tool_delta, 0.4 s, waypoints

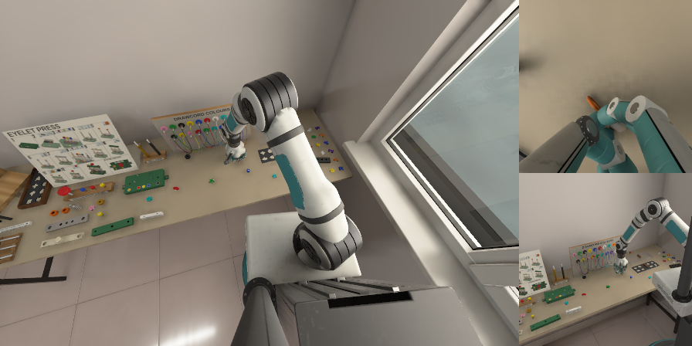R -123 816 536, -1 100 3, -26 -3 96, 41, tips 0 28 100, 2 -1 140, 17 23 147, -16 23 147, -8 1 144. Base. Camera 837, 0 88 48, 100 0 0

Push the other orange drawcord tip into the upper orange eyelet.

R500491503501500500500t500500501i487501490m500500500r500500500l516501490 B500500500
